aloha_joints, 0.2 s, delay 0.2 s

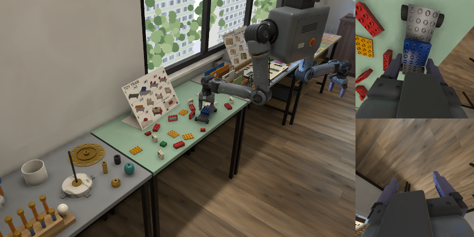R joints -2 -3 96 98 31 -95 -22, -56 -603 77, 0 0 -100, -97 26 0, 94. L joints -17 -6 18 110 -11 -92 -69, 312 326 63, -1 0 -100, -87 -49 0, 67. Torso joints 564. Base. Camera -960 1433 1080, 69 -48 -54, -57 -82 0
[-0.302, -0.102, 0.317, 1.912, -0.189, -1.599, -1.197, 0.71, -0.042, -0.056, 1.678, 1.704, 0.547, -1.666, -0.390, 1.00, 0.564, 0.000, 0.000, 0.000]

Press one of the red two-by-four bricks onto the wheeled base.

[-0.296, -0.154, 0.421, 1.974, -0.193, -1.642, -1.253, 0.82, -0.041, -0.056, 1.679, 1.703, 0.547, -1.665, -0.390, 1.00, 0.564, 0.000, 0.000, 0.000]
